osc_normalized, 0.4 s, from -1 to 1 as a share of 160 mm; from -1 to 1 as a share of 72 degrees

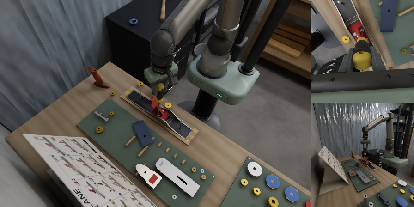R 440 -46 1024, 0 0 -100, 92 -38 0, 31. Base. Camera 846 237 1639, -46 -34 -82, -62 78 3

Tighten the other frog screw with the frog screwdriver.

[-0.010, 0.010, 0.000, -0.001, 0.001, -0.649, 0.61, 0.000, 0.000, 0.000]
